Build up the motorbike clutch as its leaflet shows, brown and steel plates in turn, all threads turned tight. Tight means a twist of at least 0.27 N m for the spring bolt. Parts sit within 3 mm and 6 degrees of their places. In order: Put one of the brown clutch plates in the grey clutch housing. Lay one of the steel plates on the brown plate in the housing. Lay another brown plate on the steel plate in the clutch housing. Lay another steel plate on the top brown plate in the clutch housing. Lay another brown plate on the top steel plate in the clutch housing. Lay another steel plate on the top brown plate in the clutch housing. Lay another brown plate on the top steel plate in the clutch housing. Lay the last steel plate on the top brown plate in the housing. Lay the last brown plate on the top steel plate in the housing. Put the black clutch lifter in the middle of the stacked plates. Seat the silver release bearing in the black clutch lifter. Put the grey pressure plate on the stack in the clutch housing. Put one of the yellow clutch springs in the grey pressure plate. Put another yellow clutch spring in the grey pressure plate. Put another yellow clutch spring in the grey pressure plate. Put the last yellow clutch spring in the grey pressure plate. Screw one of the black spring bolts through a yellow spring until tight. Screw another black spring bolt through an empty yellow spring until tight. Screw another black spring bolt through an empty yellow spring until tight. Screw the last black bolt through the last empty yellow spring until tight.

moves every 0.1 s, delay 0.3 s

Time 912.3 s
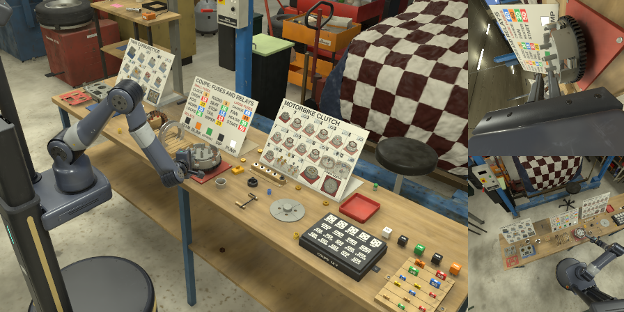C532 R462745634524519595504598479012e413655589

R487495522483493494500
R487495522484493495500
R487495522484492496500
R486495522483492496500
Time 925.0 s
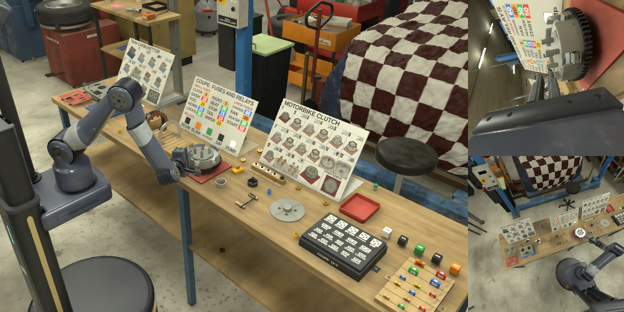C532 R458744638526520594510597477010e413655589

R475495528485496492500
R475495528485495492500
R475495528485495492500
R476494527485495492500
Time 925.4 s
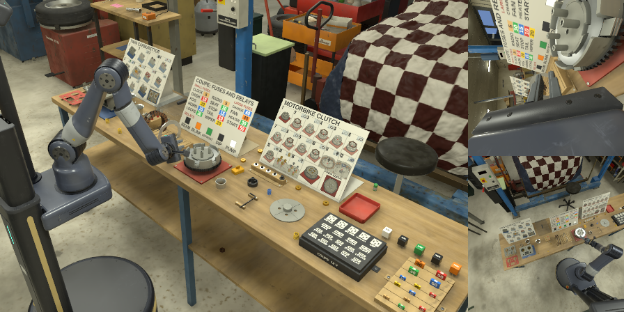C532 R448741651528536589525587457013e401643600

R476494526485494493500
R475495527485493493500
R475495527485494493500
R475495526485494493500
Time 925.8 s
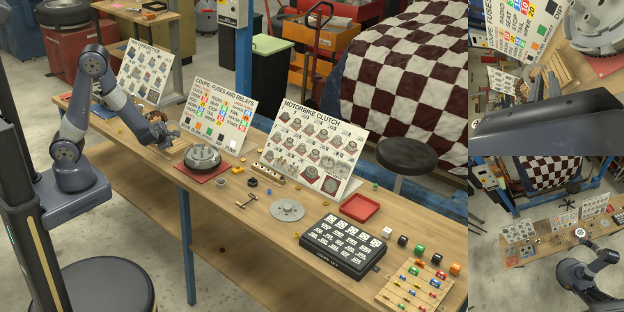C532 R439740662527551582537573442013e386633610

R475494526484494493500
R478495524485494494500
R480495522487494494500
R481495520488495495500
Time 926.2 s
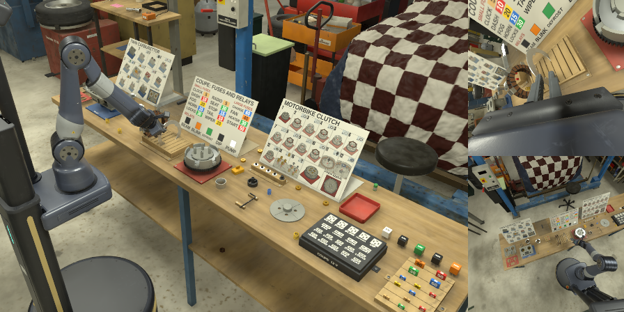C532 R426737675527568569552550431013e369628615

R483495518489496495500
R485495517491496496500
R486496515491496497500
R485496516490496496500
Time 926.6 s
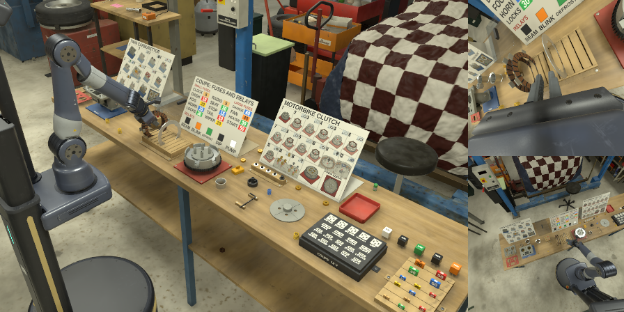C532 R418735685529578556561530427013e359626615

R484496517489496495500
R484496518489496495500
R487500518490496495500
R491504517492497495500
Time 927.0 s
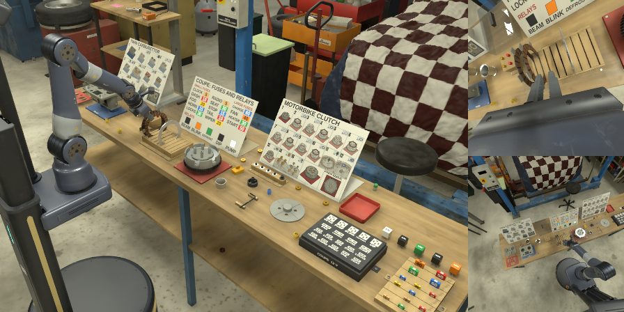C532 R411733693531583546568515428013e356626616

R496504511495498497500
hold
hold
hold
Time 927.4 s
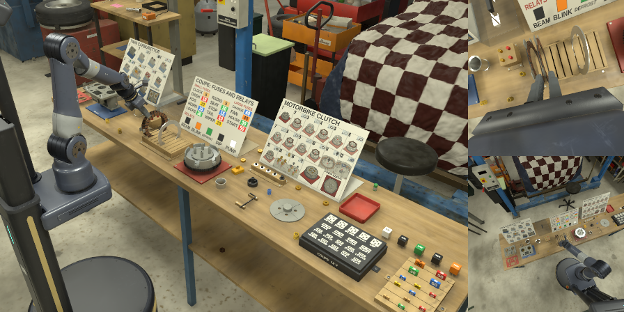C532 R406734701536586536572499430013e356627622

R500500499
hold
hold
R501501498
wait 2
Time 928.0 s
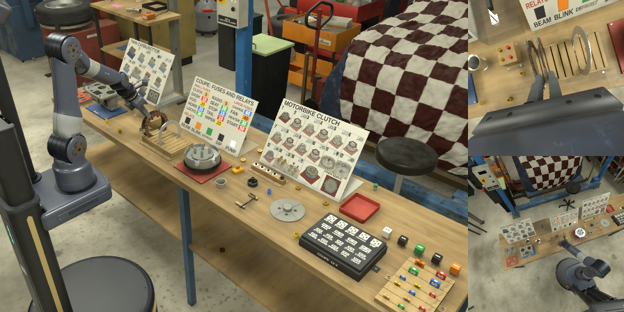C532 R406734701536587535572499431013e356627623

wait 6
R503504503
R505508506
R506510507
R505510504
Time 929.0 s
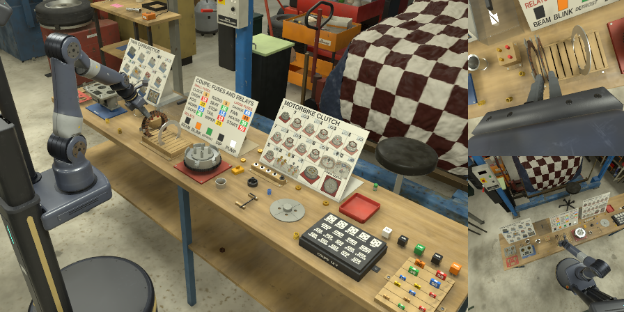C532 R406734701535587535572499431013e356627623

R503506502
hold
hold
R500499499500500500487
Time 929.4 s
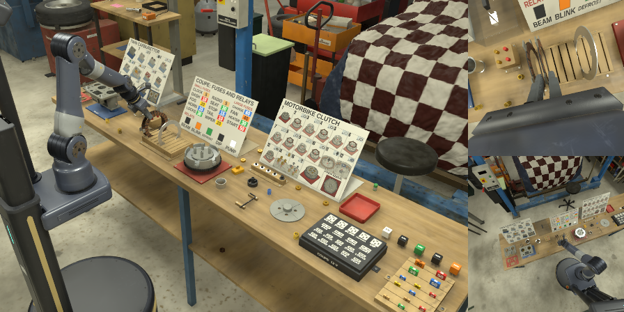C532 R408739704535587535572499431013e359629628

hold
hold
hold
hold
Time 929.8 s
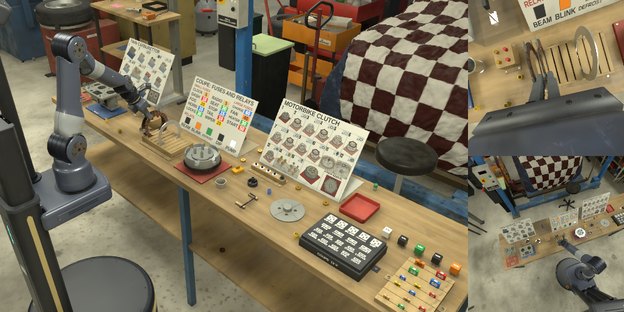C532 R408739704535587535572499431004e359629629

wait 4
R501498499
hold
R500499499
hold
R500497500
